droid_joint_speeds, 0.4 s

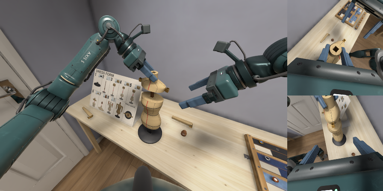R joints 95 73 -69 132 -76 64 7, 387 -157 353, 38 58 -72, 83 -56 -1, 109. L joints 79 15 -45 84 -84 92 -29, 475 -42 383, -7 -70 -71, -99 12 -1, 35. Torso joints 396. Base. Camera 116 -1 558, 80 0 -60, -1 -100 0

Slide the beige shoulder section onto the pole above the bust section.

[0.00, 0.00, 0.00, 0.00, 0.00, 0.00, 0.00, 0.01, -0.12, 0.04, -0.04, 0.08, -0.05, -0.07, -0.04, 0.72, 0.000, 0.000, 0.000, 0.000]
